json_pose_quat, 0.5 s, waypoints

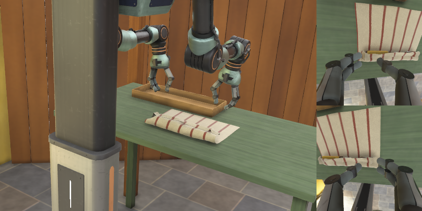R 520 -145 153, 0 16 -99, 0 -99 -16, 35, tips 0 -26 145, 12 26 147, -12 25 147. L 520 142 152, 0 -17 -99, 0 -99 17, 34, tips 0 26 145, 12 -25 147, -12 -25 147. Base. Camera -886 -734 660, 80 50 -34, 55 -83 6
{"right": {"position": [0.520, -0.145, 0.153], "rotation": [0.082, -0.997, 0.001, 0.001], "gripper": 0.035, "thumb": [0.000, -0.026, 0.145], "index": [0.012, 0.026, 0.147], "middle": [-0.012, 0.025, 0.147]}, "left": {"position": [0.520, 0.142, 0.152], "rotation": [0.083, 0.997, 0.000, 0.000], "gripper": 0.034, "thumb": [0.000, 0.026, 0.145], "index": [0.012, -0.025, 0.147], "middle": [-0.012, -0.025, 0.147]}, "base": [0.000, 0.000, 0.000]}

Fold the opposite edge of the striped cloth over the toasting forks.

{"right": {"position": [0.519, -0.145, 0.153], "rotation": [0.082, -0.997, 0.001, 0.000], "thumb": [0.000, -0.026, 0.146], "index": [0.012, 0.026, 0.146]}, "left": {"position": [0.519, 0.141, 0.153], "gripper": 0.035, "thumb": [0.000, 0.027, 0.145], "middle": [-0.012, -0.026, 0.147]}, "base": [0.106, 0.001, 0.002]}
